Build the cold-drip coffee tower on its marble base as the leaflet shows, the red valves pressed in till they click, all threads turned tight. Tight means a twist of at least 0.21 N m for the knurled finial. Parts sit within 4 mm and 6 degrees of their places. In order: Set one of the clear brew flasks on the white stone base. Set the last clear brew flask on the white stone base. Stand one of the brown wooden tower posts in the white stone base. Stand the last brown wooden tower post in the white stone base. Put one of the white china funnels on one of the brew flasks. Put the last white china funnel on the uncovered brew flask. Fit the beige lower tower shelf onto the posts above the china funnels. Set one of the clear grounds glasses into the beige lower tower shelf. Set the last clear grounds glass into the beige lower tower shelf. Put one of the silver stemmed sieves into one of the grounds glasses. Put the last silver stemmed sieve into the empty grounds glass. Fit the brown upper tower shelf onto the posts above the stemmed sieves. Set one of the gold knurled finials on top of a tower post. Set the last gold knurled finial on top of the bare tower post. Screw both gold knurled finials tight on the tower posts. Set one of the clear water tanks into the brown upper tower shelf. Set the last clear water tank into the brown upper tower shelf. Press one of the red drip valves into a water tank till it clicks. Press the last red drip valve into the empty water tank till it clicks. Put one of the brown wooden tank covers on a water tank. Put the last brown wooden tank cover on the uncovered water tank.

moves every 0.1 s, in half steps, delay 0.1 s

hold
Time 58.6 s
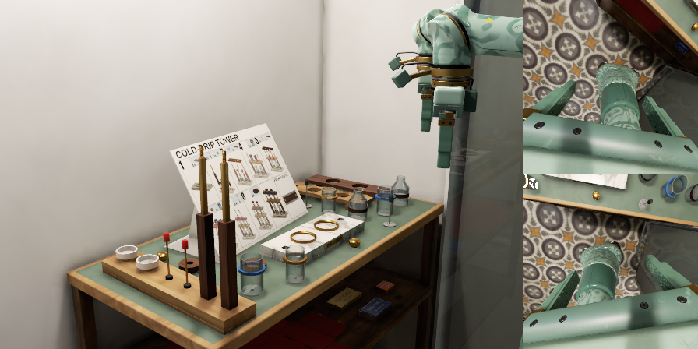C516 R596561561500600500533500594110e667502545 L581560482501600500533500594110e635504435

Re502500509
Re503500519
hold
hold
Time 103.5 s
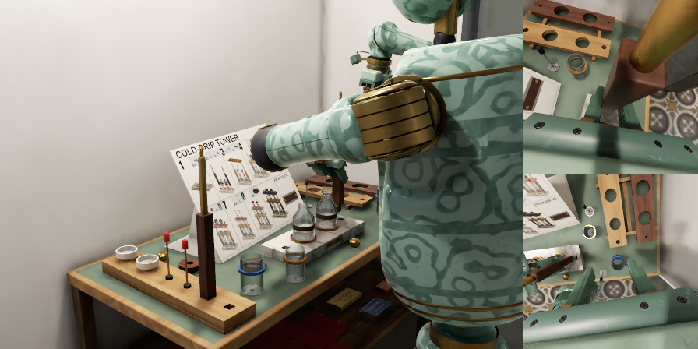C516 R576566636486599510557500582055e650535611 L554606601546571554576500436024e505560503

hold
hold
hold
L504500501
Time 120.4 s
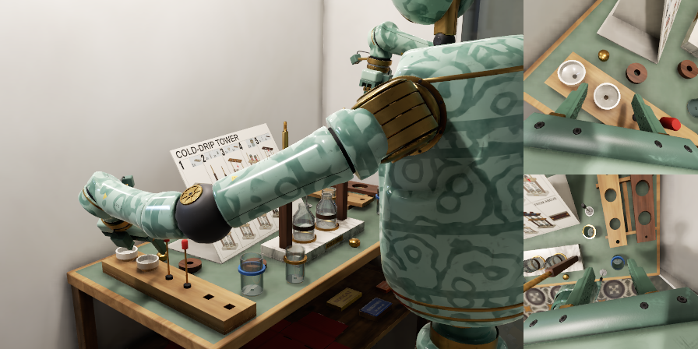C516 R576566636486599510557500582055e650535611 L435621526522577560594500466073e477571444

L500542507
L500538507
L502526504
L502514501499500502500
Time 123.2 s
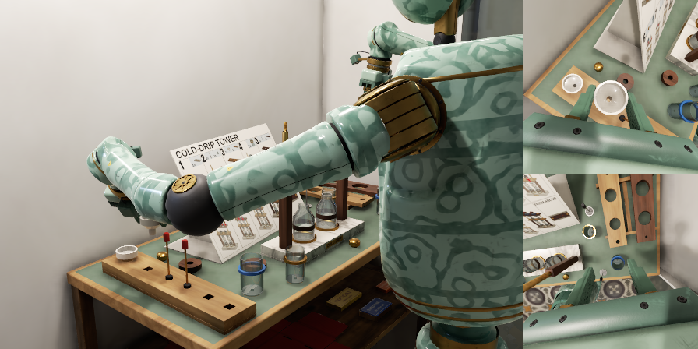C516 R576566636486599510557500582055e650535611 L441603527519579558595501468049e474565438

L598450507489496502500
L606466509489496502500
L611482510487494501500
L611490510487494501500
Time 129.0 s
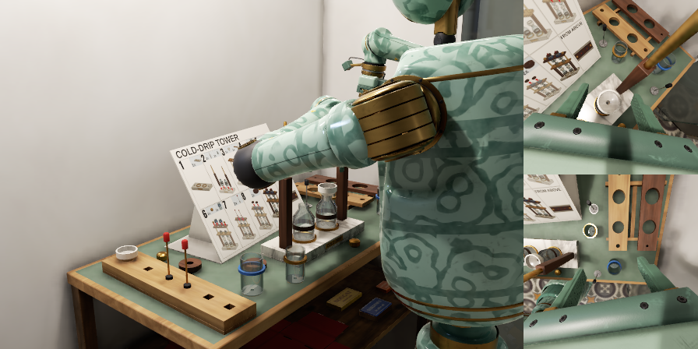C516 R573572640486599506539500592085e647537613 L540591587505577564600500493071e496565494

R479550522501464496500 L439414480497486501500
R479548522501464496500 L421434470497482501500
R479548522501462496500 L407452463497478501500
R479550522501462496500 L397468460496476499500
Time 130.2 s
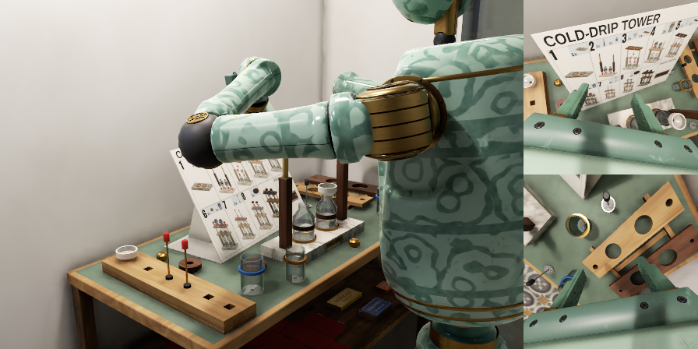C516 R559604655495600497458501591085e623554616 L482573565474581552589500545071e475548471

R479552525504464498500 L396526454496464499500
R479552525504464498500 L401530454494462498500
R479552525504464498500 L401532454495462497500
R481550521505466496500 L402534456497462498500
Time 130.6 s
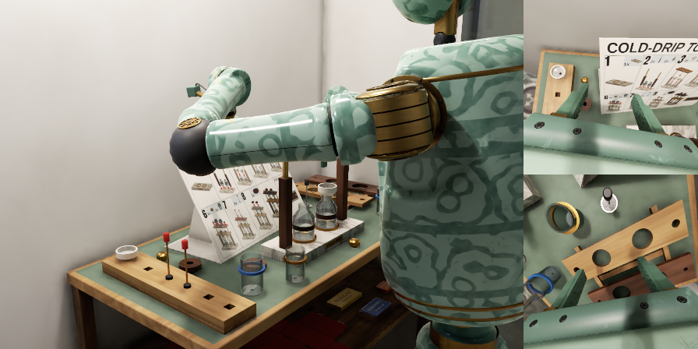C516 R554617661499600497432501574085e610561615 L458580554462584539572500569071e472549462

R485544519506472499500 L404538457497464498500
R489534514504480501500 L407546459498464496500
R495524508503488499500 L414554460499466497500
R498512503 L419564464498470499500
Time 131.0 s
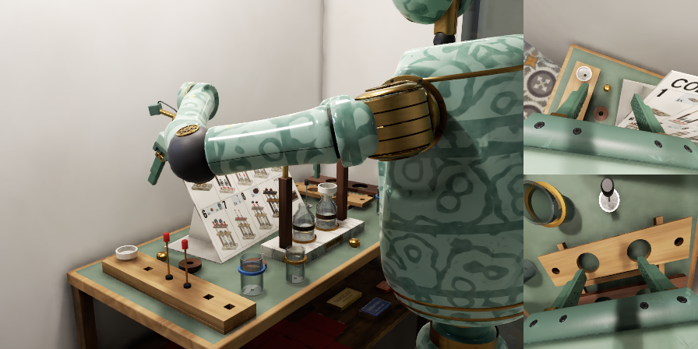C516 R552625663500600499422501562085e604563613 L440588547457586528554500584071e472551460

R499502502 L426574466498474499500
L440584475498478499500
L453590481500484500500
L467588488500490500500
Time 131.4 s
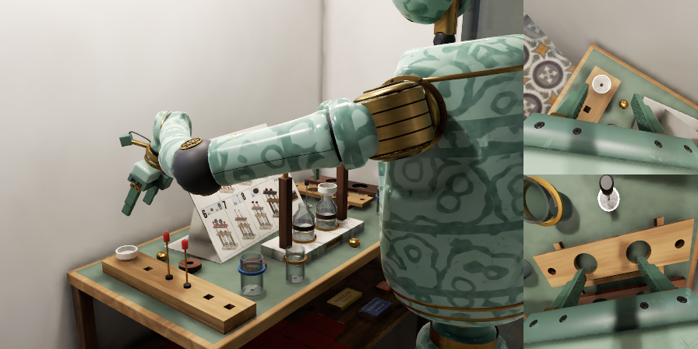C516 R551626664500600500421500562085e602563613 L425605541454587518538500593071e474557461

L478578493500494500500
L489554498
L497534501
L502516501
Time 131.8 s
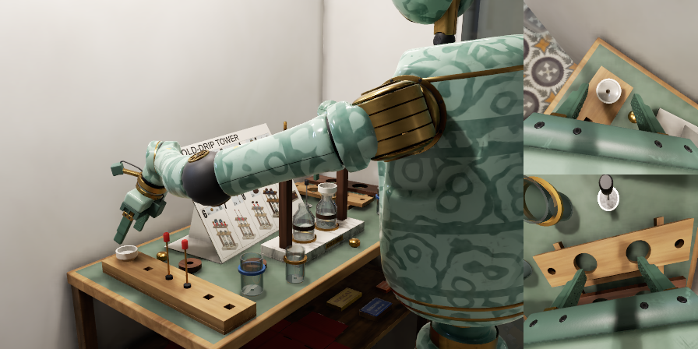C516 R551626664500600500421500562085e602563613 L421619539453587516534500594071e477563464

hold
hold
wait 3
L502498501
R501498498
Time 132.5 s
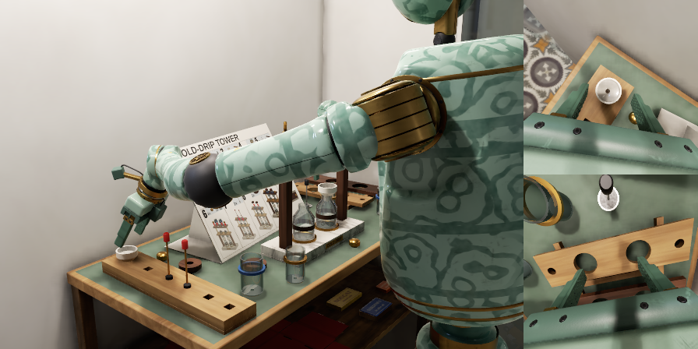C516 R552626664500600500421500562085e602563613 L421621539453587517534500594071e477564465

hold
hold
hold
R498510499 L496506499
R497522498502500501500 L491516499
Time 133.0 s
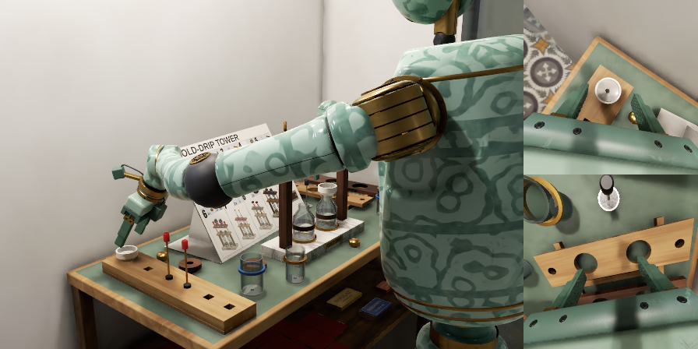C516 R552626664500600500421500562085e602563613 L421621540453587517534500594071e477564465

R497540498 L488532500501500503500
R498552499 L490542501
R498548499 L493538500
R500534500 L496526499
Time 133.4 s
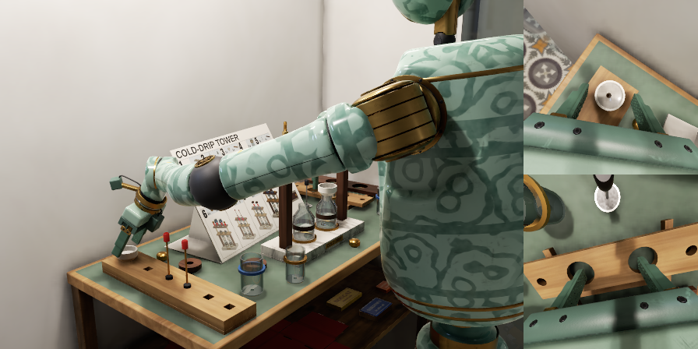C516 R551635664500600500421500562085e599566611 L419628540452586517534500594071e479566467

R501520498 L498514499
R501512498 L498510499
hold
R500500500
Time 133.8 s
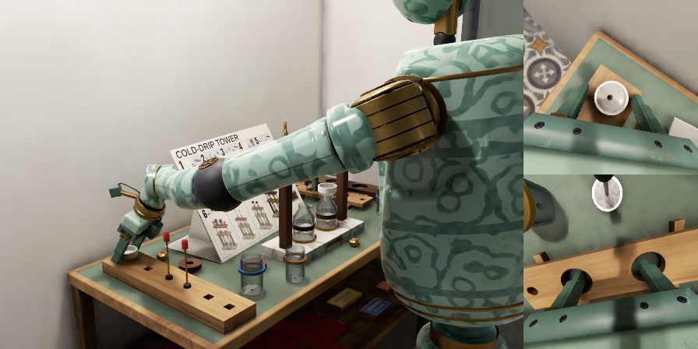C516 R551639663500600500421500562085e597567610 L418631540452586517534500594071e481567470

hold
R500498500500500500460 L503498499500500500460
R500498500500500500460 L502498501500500500460
R500498500500500500460 L500500500500500500460
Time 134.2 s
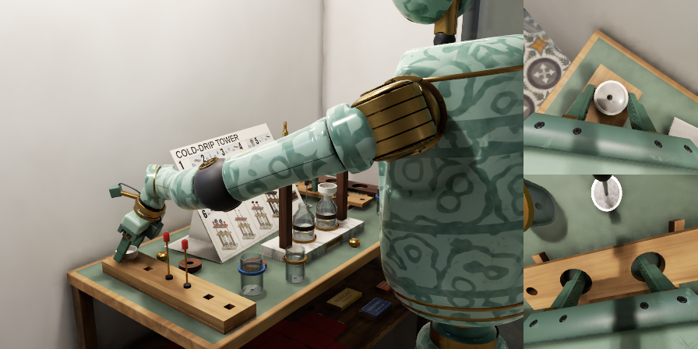C516 R551639664500600500421500562058e596567609 L418631540452586517534500594049e481567470

R501498498500500500460 L501500498500500500490
R501498498500500500490 L501500498500500500490
R501498498500500500490 L501500498500500500490
R500498500500500500490
hold
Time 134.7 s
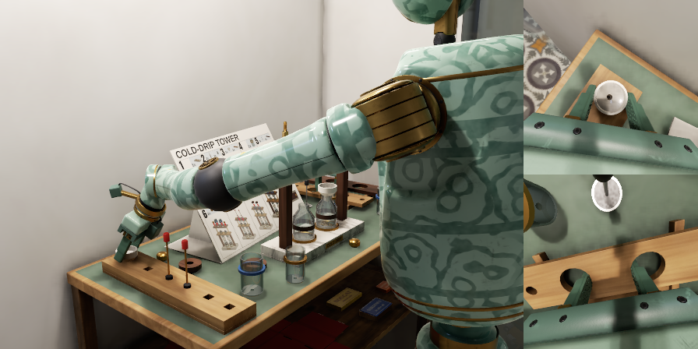C516 R551639664500600500421500562058e597567610 L418631540452586517534500594049e481567470

hold
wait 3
L500490500
L501478498
L500462500
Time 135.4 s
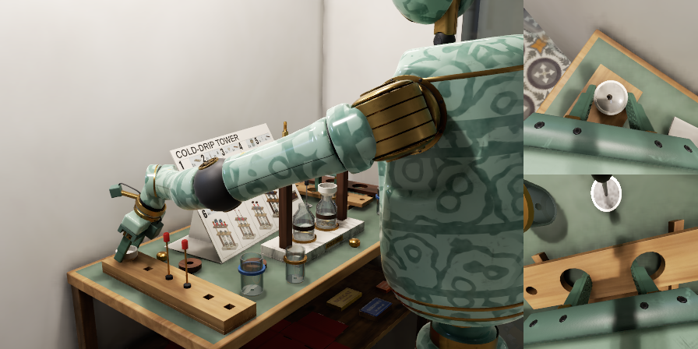C516 R551639664500600500421500562058e596567610 L418631540452586517534500594049e481567470

L503452499e484478485
L513440499
L527430499501500498500
L544420498499502497500
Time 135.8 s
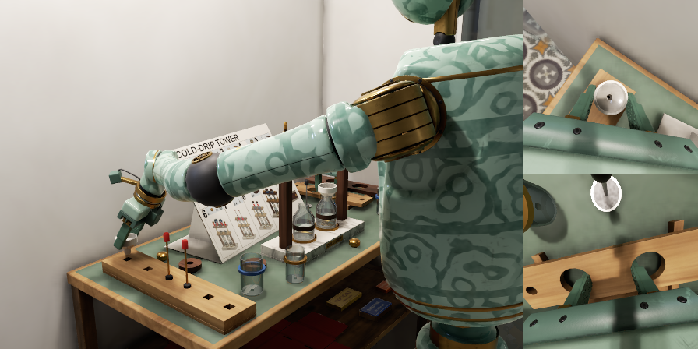C516 R551639664500600500421500562058e596567610 L419621540452586517534500594049e477563466

L558416495
L574422493498502496500e483474467
L586436492499504494500e487476472
L596450491499504494500e491482477
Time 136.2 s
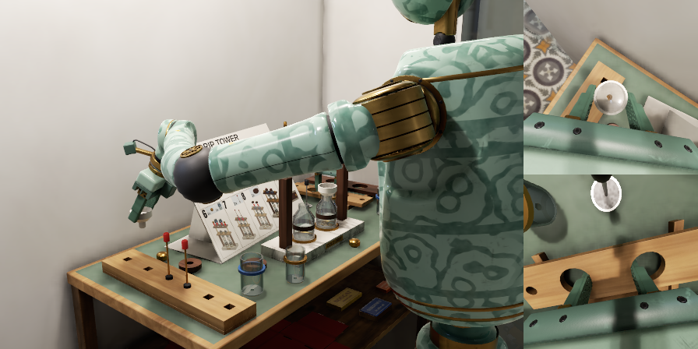C516 R551639664500600500421500562058e596567610 L433603539454587518536500593049e473558457

L604460491499504494500
L606474491496506495500
L609480490496506495500
L609486490497506493500
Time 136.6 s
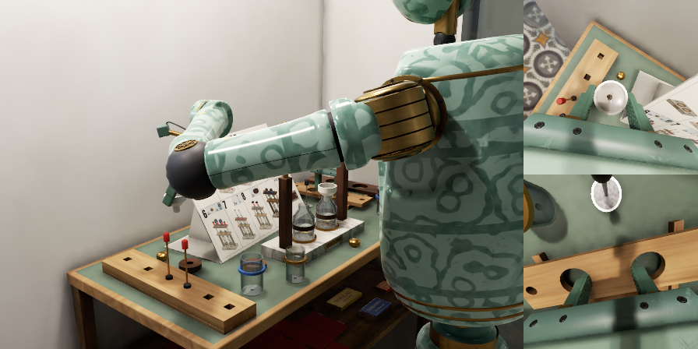C516 R551639664500600500421500562058e596567609 L454595536456588519540500592049e472555454

L612490489497506493500
L612494489497506493500
L613494492496506495500
L613494495496506495500
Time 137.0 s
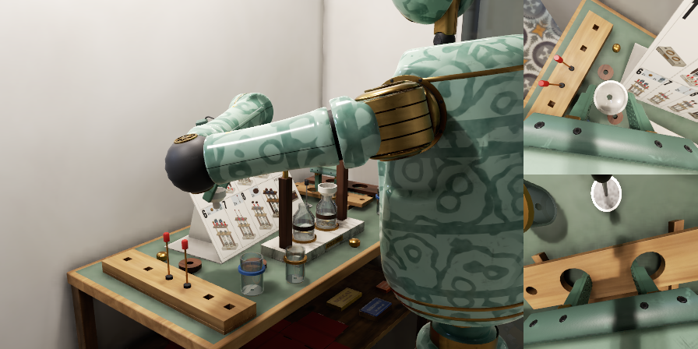C516 R551639664500600500421500562058e596567609 L474593534460589520543500590049e472553456

L611492498496506495500
L610492503496506495500
L612492508498508496500
L612492515499508497500
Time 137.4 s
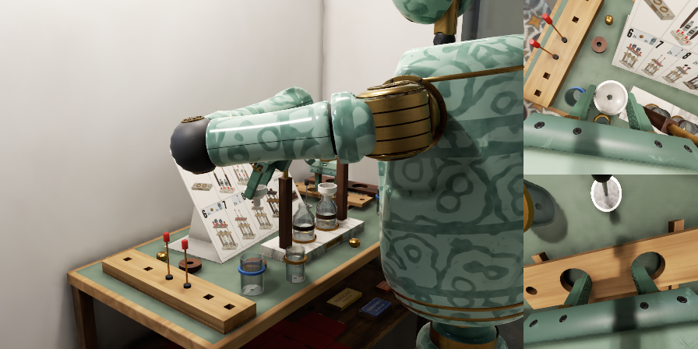C516 R551639664500600500421500562058e596567609 L497592534463591519547501588049e473547466

L610490526499508497500e539470587
L601488542500508500500e550478592
L588488559502508501500e556484589
L562490576504506505500e559496579
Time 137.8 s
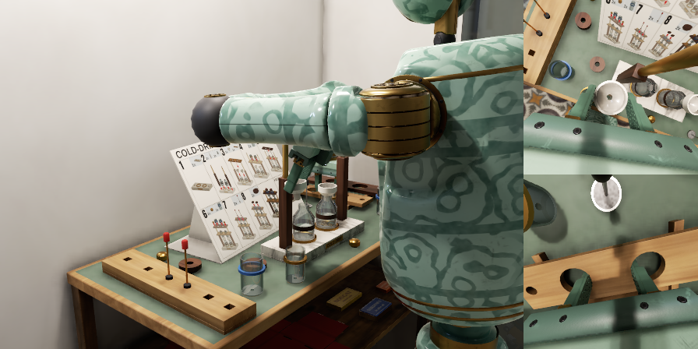C516 R551639664500600500421500562058e596567609 L519590540464591521552501585049e481540484

L538492589506506506500e557510566
L515504594507506507500e549530549
L499518590507506507500e542546534
L486540565507504507500e529558514
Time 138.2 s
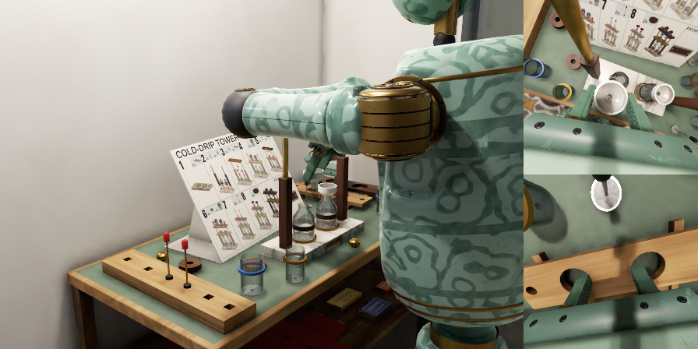C516 R551639664500600500421500562058e597568610 L529589557461589524555501583049e493542498

L478554538e514560497
L480546516503502502500
L486532503
L492516497
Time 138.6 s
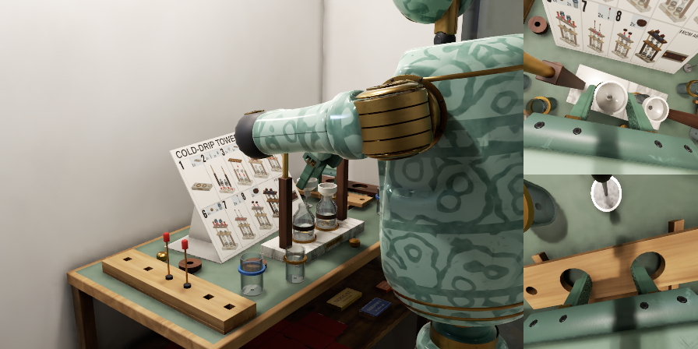C516 R551639664500600500421500562058e596567609 L526599567459587527557501582049e497552500

hold
hold
hold
hold
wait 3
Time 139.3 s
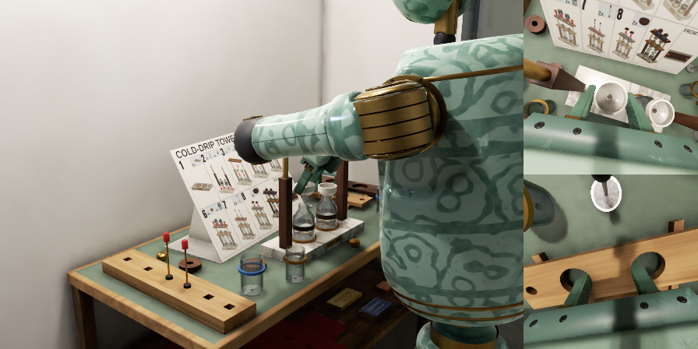C516 R551639664500600500421500562058e596567609 L525601567459587528557501582049e497554499

L499500497502500501500
L497504498502500504500
L497514498
L498522499501500503500
L501524498
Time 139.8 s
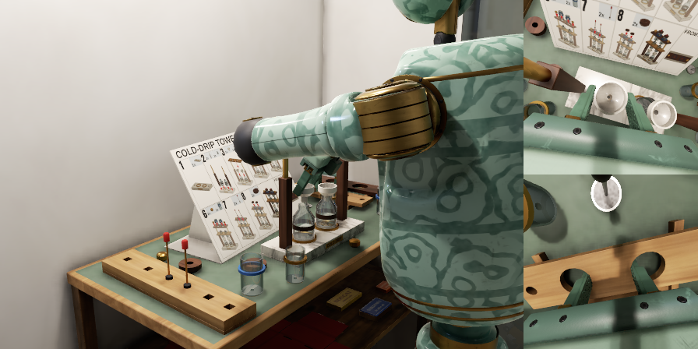C516 R551639664500600500421500562058e596567609 L524602567458586529557501582049e497555499

L501524498
L501518498
L501510498
L501504498
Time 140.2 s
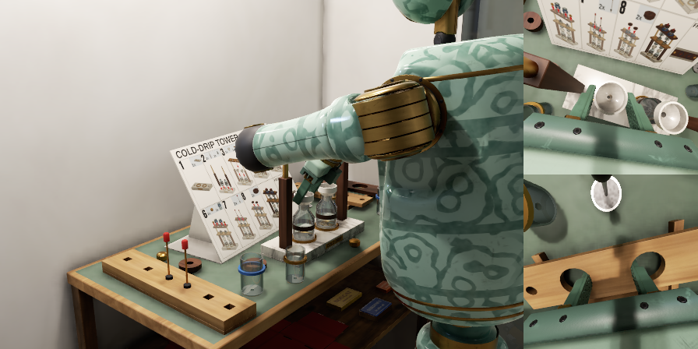C516 R551639664500600500421500562058e596567609 L524607567457586529557501582049e497558498

hold
hold
L500500500500500500522
hold
hold
